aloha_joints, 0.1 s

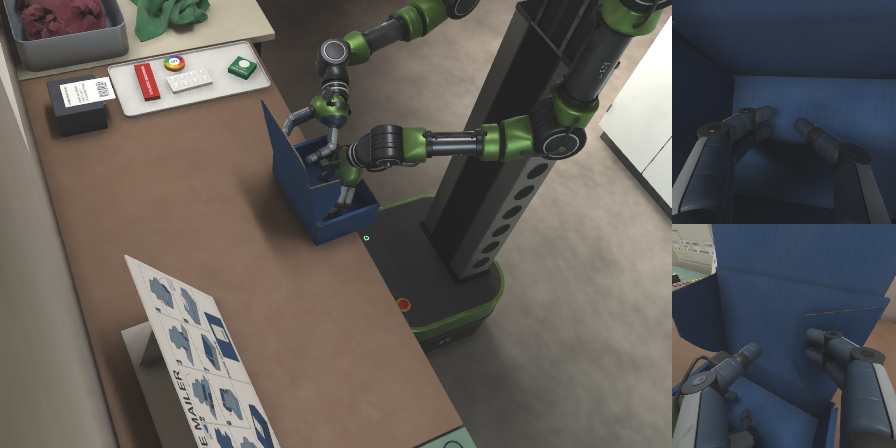R joints -8 -11 91 75 -63 4, 519 -11 171, 82 48 -29, 53 -84 12, 48, tips 0 -34 145, 12 32 147, -12 31 147. L joints -26 -8 86 24 -45 95, 464 54 23, 44 17 -88, 5 -99 -16, 22, tips 0 20 145, 12 -19 147, -12 -20 147. Torso joints 772. Base. Camera 968 818 1223, -34 -48 -81, -90 41 14
[-0.448, -0.139, 1.505, 0.423, -0.793, 1.657, 0.18, 0.000, 0.020, 0.145, 0.012, -0.019, 0.147, -0.012, -0.020, 0.147, -0.141, -0.193, 1.596, 1.310, -1.095, 0.069, 0.38, 0.000, -0.034, 0.145, 0.012, 0.032, 0.147, -0.012, 0.031, 0.147, 0.772, 0.000, 0.000, 0.000]

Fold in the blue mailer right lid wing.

[-0.455, -0.123, 1.464, 0.407, -0.787, 1.666, 0.39, 0.000, 0.047, 0.149, 0.012, -0.019, 0.146, -0.012, -0.019, 0.147, -0.001, -0.276, 1.721, 1.257, -1.311, 0.131, 0.39, 0.000, -0.033, 0.145, 0.012, 0.031, 0.147, -0.012, 0.034, 0.148, 0.771, 0.000, 0.000, -0.001]
